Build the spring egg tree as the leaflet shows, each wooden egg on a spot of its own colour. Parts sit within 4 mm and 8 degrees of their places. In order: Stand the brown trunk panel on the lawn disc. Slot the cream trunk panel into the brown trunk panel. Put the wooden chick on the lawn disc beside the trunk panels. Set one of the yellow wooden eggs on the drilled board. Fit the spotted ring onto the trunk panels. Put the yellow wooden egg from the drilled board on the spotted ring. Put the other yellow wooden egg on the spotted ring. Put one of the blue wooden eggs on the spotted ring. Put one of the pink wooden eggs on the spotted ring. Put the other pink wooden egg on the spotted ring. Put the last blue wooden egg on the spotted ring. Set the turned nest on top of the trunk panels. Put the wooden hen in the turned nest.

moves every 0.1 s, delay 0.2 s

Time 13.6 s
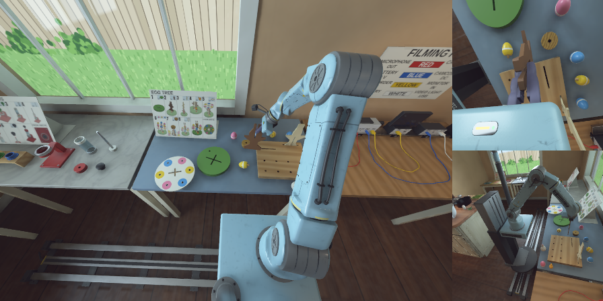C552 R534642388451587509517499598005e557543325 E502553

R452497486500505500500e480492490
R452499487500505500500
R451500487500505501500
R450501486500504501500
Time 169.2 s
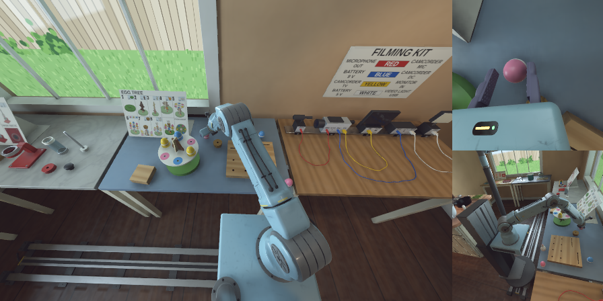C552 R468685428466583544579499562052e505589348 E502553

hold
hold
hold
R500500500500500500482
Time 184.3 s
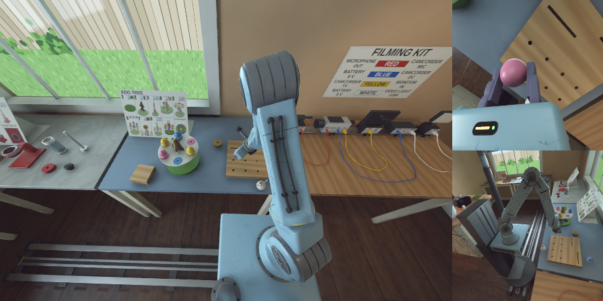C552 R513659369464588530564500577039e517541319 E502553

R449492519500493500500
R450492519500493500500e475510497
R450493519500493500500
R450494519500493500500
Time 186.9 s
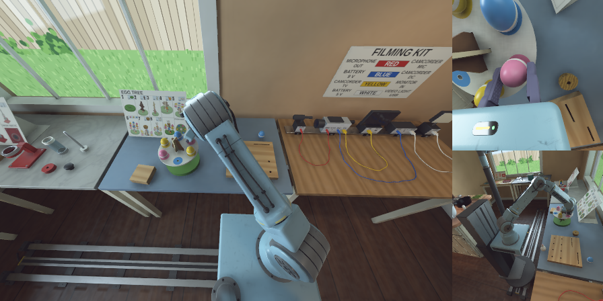C552 R449658394457588517537500593039e486564322 E502553

R500506500
hold
R500501500
hold
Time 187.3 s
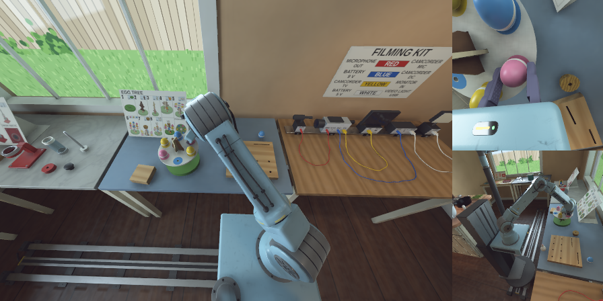C552 R449660394456588517537500593039e486565323 E502553

hold
R500501500500500500513
hold
hold
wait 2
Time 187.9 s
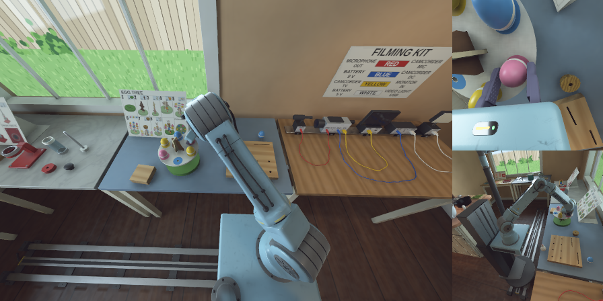C552 R449661394456588517537500593048e486565323 E502553

hold
R501500501
R501498502
R501487502
R501475501
R507471502500503500500
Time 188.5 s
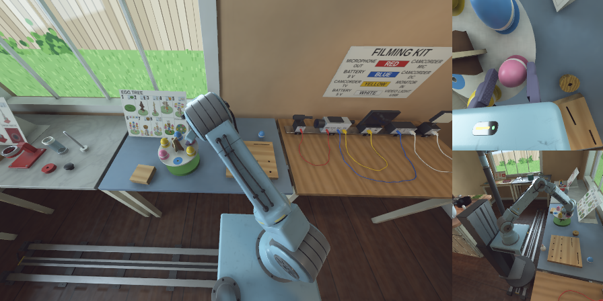C552 R449660394456588517537500593052e486565323 E502553

R517475505500507500500
R533483510500511501500
R547490514501516502500
R553497516501518501500e515490503
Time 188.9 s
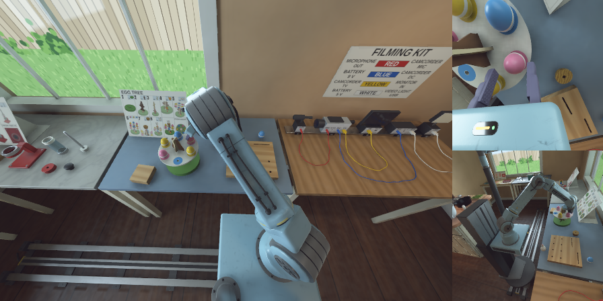C552 R453649395457588519542500591052e489559319 E502553

R553502515501518500500e512494504
R553506515502518500500
R554509515502519500500
R553510515502519499500
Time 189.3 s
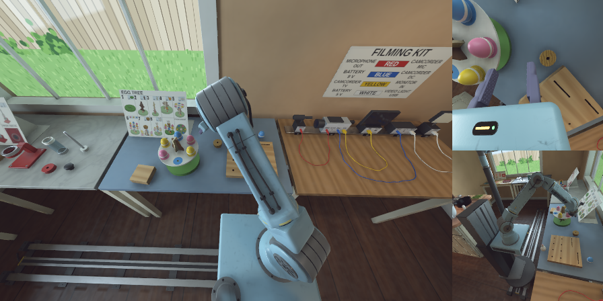C552 R475647402462587531563500577052e496554320 E502553

R552511515502518499500
R554513515503519499500
R554514514503519499500
R551514513502518499500
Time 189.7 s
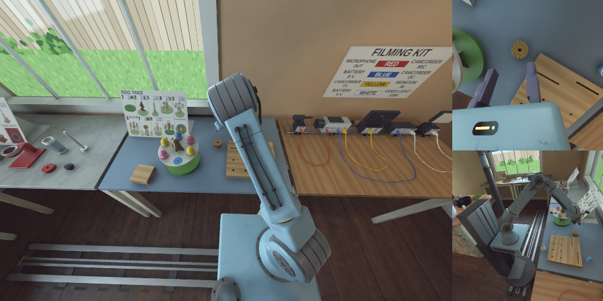C552 R498652408473586543583498556052e502555325 E502553

R551514514501518499500e506515516
R552516514501518499500
R550517513502518500500
R552518513502518501500
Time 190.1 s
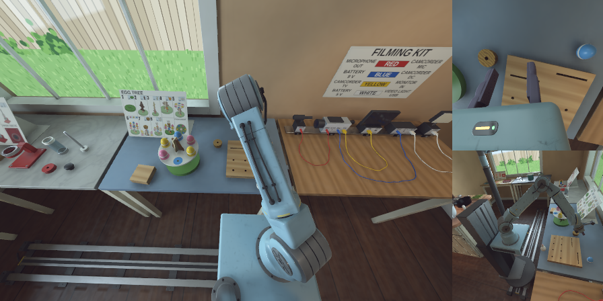C552 R522658414488585551595495530052e506560332 E502553

R552519513501518501500
R550520513501517502500
R549521512502517502500
R542521510502514502500
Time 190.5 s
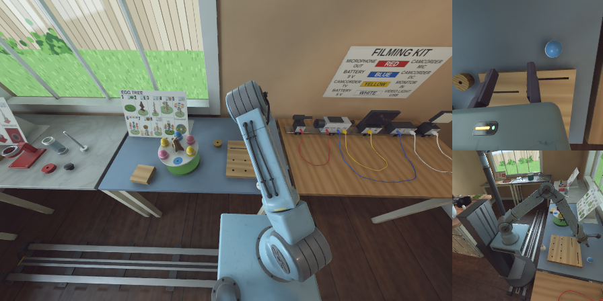C552 R544666420502584554600496503052e512568341 E502553

R529518508502510502500
R516511504501506501500
hold
hold
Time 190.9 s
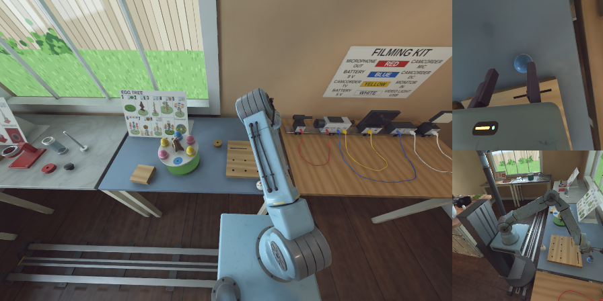C552 R563675425510583555598500481052e520578349 E502553

R500500500
hold
hold
hold
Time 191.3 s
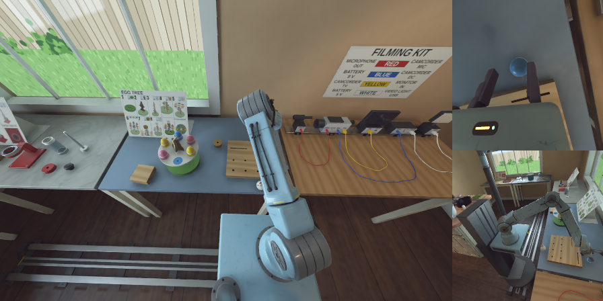C552 R564676425511583555598500480052e521579349 E502553

R500512500
R500524501e494522507
R500525501
R499519500501500500500
R498516500
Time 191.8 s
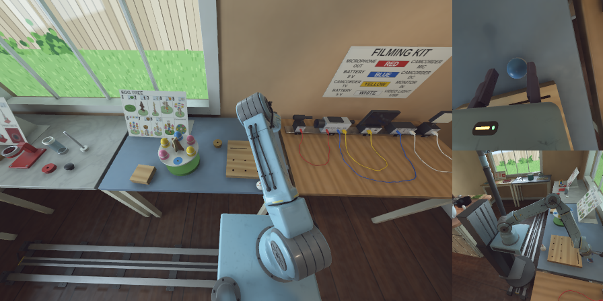C552 R564681425511583554598500480052e520584351 E502553

R498515500
R499508500
hold
hold
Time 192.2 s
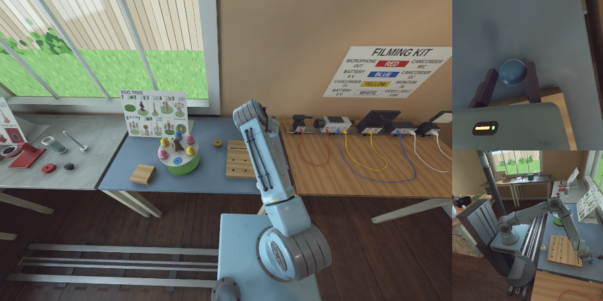C552 R563689425511583555598500480052e518591353 E502553

R500500500500500500482
hold
hold
hold
